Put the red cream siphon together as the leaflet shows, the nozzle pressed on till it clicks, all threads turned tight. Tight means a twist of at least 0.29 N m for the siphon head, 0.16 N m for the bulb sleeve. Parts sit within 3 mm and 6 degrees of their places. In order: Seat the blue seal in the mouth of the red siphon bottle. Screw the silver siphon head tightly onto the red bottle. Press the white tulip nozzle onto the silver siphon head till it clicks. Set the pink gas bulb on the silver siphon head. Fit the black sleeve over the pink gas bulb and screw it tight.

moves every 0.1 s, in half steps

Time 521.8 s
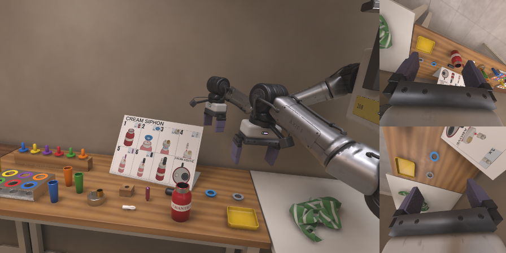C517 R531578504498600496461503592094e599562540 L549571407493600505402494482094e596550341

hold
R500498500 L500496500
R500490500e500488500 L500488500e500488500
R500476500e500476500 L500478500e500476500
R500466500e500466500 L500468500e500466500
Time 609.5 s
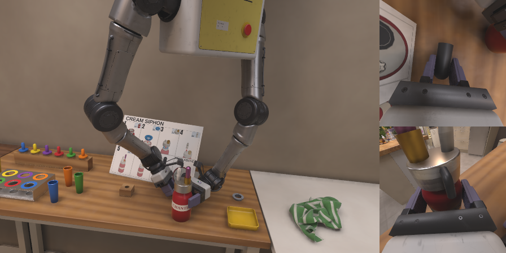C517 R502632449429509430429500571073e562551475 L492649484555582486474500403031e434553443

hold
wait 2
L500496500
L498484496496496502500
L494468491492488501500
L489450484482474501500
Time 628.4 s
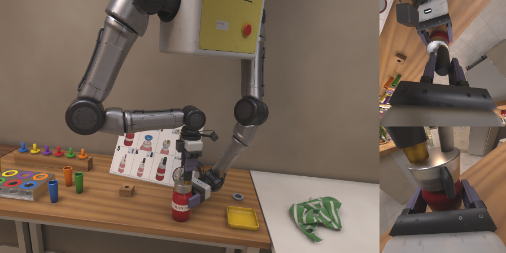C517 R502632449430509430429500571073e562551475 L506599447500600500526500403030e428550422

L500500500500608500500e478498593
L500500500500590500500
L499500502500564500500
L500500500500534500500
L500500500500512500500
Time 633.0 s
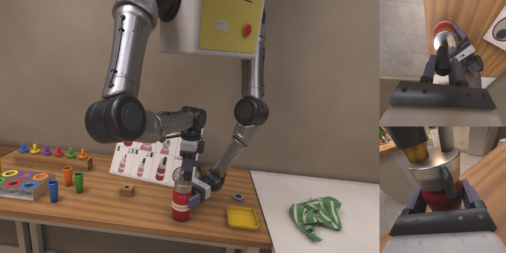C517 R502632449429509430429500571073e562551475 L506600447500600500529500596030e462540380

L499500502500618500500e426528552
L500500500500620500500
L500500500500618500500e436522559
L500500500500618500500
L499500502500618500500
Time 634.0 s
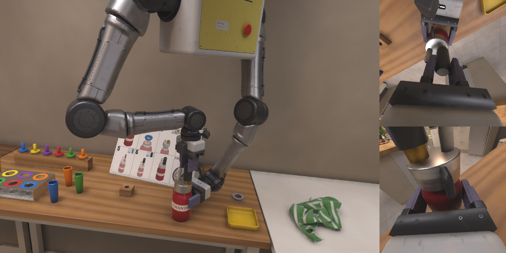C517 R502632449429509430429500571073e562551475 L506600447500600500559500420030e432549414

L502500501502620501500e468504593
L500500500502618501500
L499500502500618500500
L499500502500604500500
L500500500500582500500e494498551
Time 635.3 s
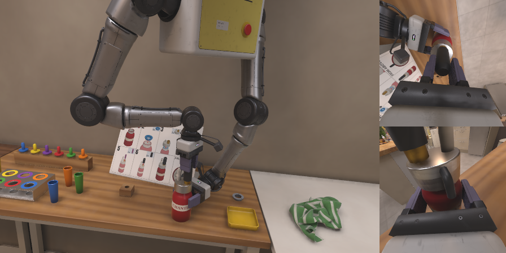C517 R502632449430509430429500571073e561551476 L506600448500600500447500415030e425549442

hold
hold
hold
L500498500500486500500
L500498500500462500500
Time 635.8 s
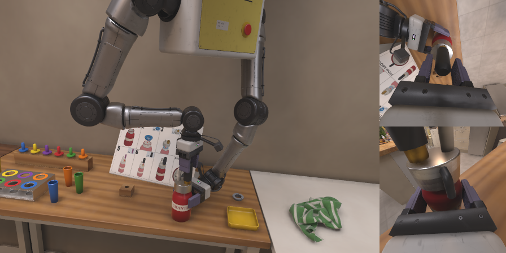C517 R502632449430509430429500571073e561551475 L506600448500600500450500413042e425549441

L500500500500432500500
L500500500500404500500
L500500500500388500500
L500500500502382501500
L500500500502382501500e533496412
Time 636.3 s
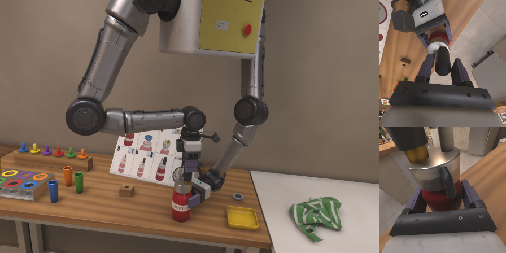C517 R502632449429509430429500571073e562551475 L506600448500600500534500406042e430550418

L498500499500382500500
L499500502500384500500
L500500500500384500500e544488428
L503500500502382501500
L500500500502380501500
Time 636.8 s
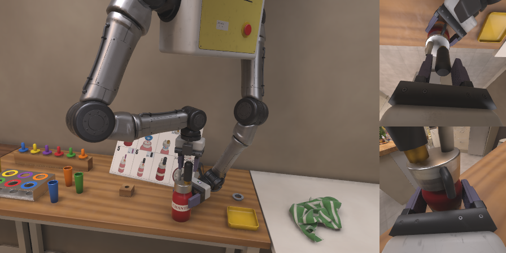C517 R502632449430509430429500571073e562551475 L506600448500600500599500488042e442547398

L501500498500382500500e554482438
L500500500500382500500
L500500503502382501500e561478448
L502498501502384501500
L499498502500382500500
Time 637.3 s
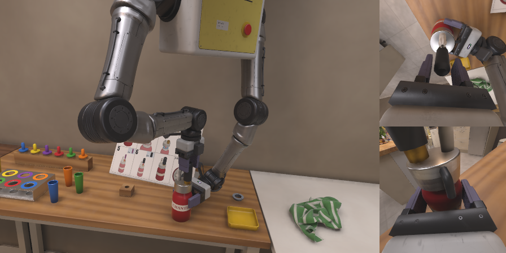C517 R502632449429509430429500571073e561551476 L506600448500600500555500583042e458541382

L501500498500382500500e575470456
L500500500500394500500
L500500500500418500500
L500500500502448501477
L500500500502478501500
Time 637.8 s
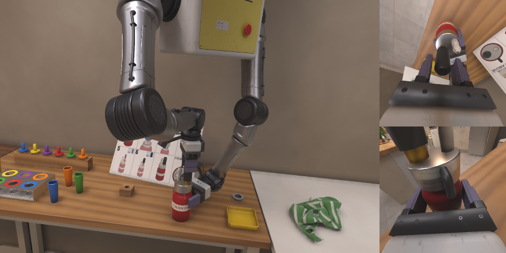C517 R502632449429509430429500571073e561551475 L506600447500600500475500597042e476534374

hold
L499500502500500500500
L500500500
hold
hold
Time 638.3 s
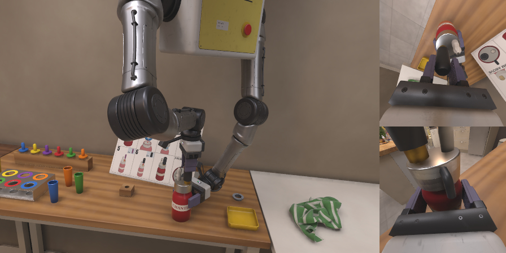C517 R502632449429509430429500571073e562551475 L506600447500600500472500596030e476534374

hold
L500500500500514500500e484508505
L500500500500536500500
L499500502500564500500
L500500500500590500500e433528530
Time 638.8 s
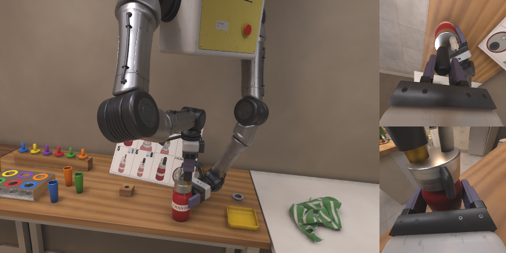C517 R502632449429509430429500571073e562551475 L506600447500600500507500600030e470536376

L499500502500606500500
L499500502500612500500
L500500500500612500500e431526548
L500500500502612501500
L499500502500612500500
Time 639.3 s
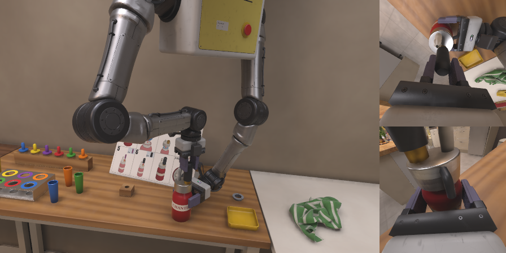C517 R502632449429509430429500571073e562551475 L506600447500600500589500545030e451544387

L500500500500612500500e443520560
L500500500500612500500
L500500500500612500500
L500500500502612501500e452514567
L499500502502612501500
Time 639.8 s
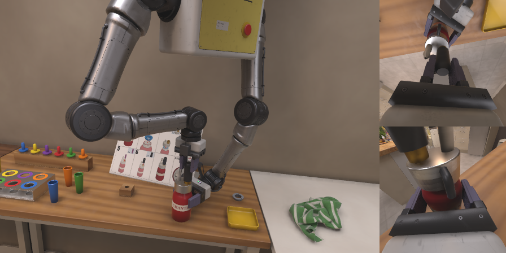C517 R502632449429509430429500571073e562551475 L506600447500600500584500445030e437548404

L499500502500612500500
L500500500500612500500e463508580
L502500501502612501500
L499500502500612500500
L500500500500600500500e476500582
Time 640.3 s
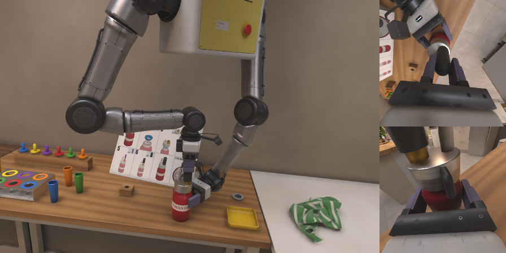C517 R502632449429509430429500571073e562551475 L506600448500600500495500400030e428550425

L500500500500578500500
L500500500500548500500
L500500500500520500500
hold
L500500500
L500500500500500500500
L500500500500500500512
hold
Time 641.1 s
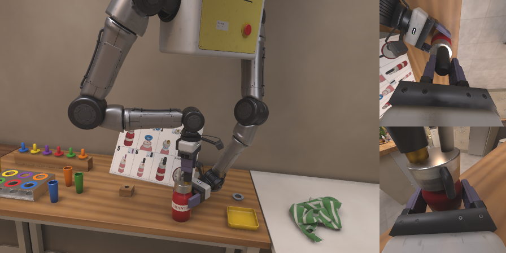C517 R502632449429509430429500571073e562551475 L506600448500600500466500406030e425550435

hold
hold
hold
hold
L500500500500488500500
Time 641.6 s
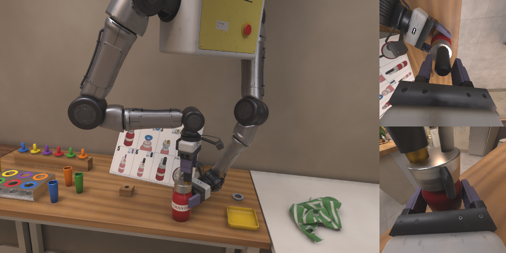C517 R502632449430509430429500571073e562551475 L506600448500600500467500406042e425550435

L500500500500464500500
L500500500500436500500
L498500499500410500500e517500428
L500500500500394500500
L500500500500390500500
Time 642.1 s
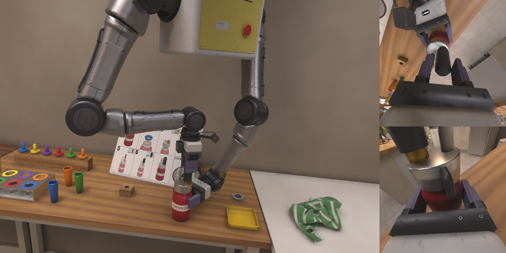C517 R502632449429509430429500571073e562551475 L506600448500600499539499408042e429550420

L500500500502388501500e534492421
L500500500502388501500
L500500500500388500500
L500500500500388500500e543488432
L500498500500388500500
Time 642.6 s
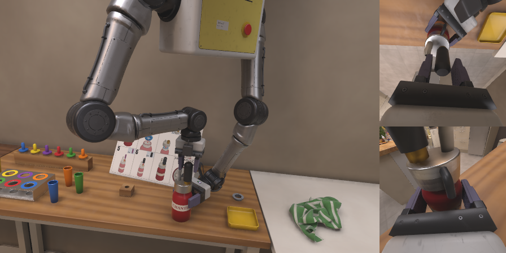C517 R502632449429509430429500571073e561551476 L506600448500600499599500488042e440547399

L500498500502388501500
L501500498500390500500e552482444
L500500500500388500500
L499500502502388501500
L501500498500390500500e565478454
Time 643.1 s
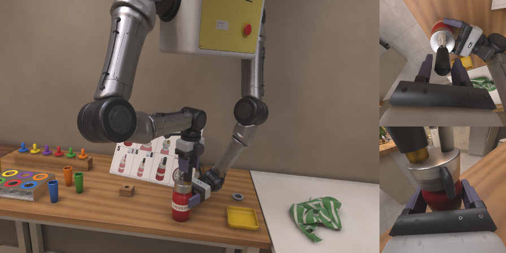C517 R502632449429509430429500571073e561551476 L506600447500600500560500580042e456542384

L500500500500390500500
L500498503502388501500e572472461
L502498501500400500500
L499500502500422500500
L500500500500450500477
